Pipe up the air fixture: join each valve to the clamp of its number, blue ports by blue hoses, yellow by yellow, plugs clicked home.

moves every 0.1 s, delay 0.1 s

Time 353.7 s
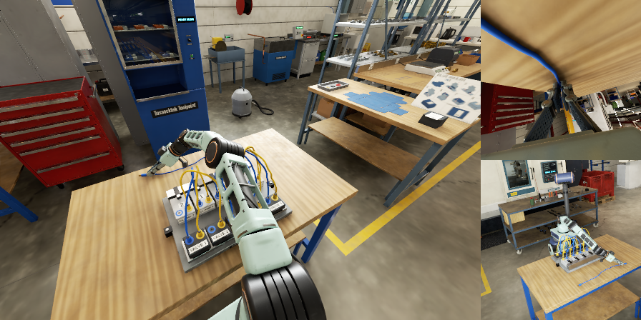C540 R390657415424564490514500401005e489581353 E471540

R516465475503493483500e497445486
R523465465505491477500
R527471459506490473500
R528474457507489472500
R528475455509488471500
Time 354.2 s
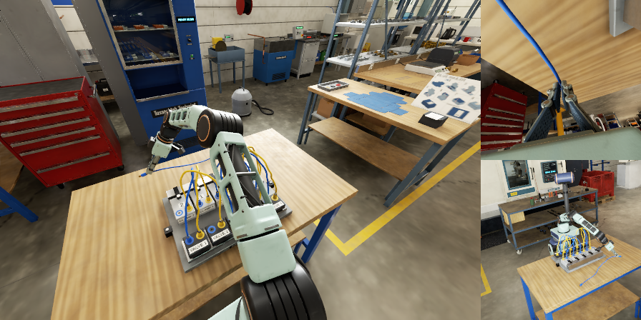C540 R399642401449585487526501403005e486555344 E471540

R529477455510489472500
R529477454511489472500
R530477452512488472500
R531478452513488473500e488469451
R533480453514489474500e493472452
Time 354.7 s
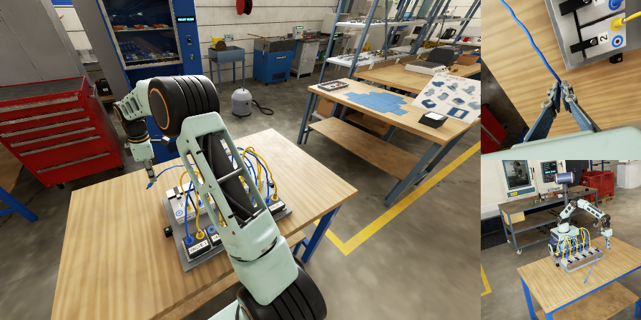C540 R416629373504600503548501412005e475527314 E471540

R536483454515488475500e495475452
R537489455517488476500e497480455
R537495458517489477500
R532504469514491482500
R525512481510494487500
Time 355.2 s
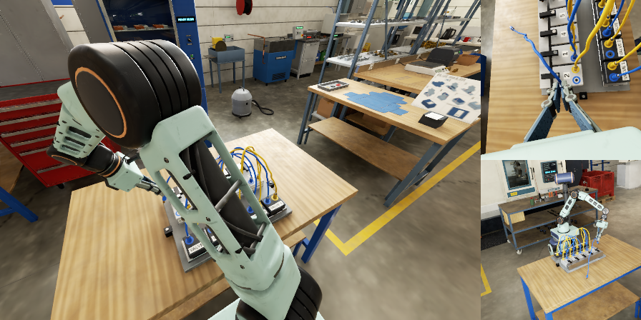C540 R436623350540584537566501425005e474516292 E471540

R515514491505497493500
R506512497
R502508500500500499500
hold
R500501500
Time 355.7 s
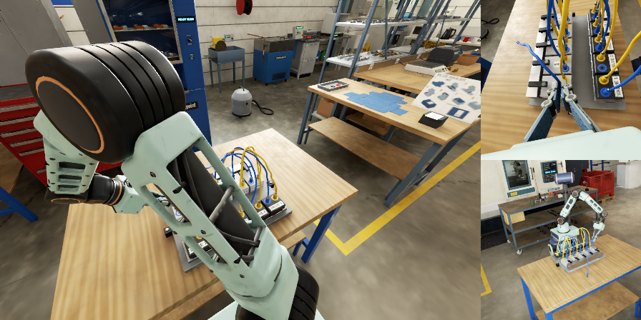C540 R442628346546577544569500428005e471518291 E471540

hold
hold
hold
R499501499503500499500
R499502498505500499500
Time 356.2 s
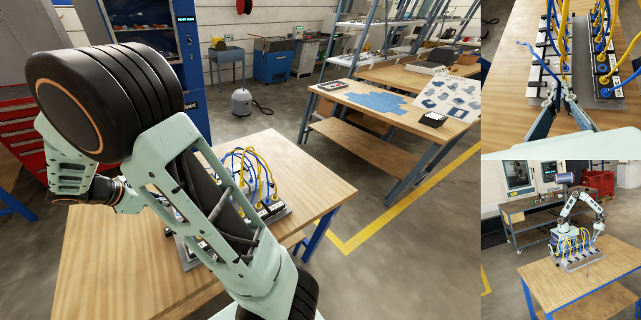C540 R442629346546577544570500428005e471518291 E471540

R499504497507500498500
R500505497509500497500
R499505497509500497500
R499504497507500497500
R500502499504500498500
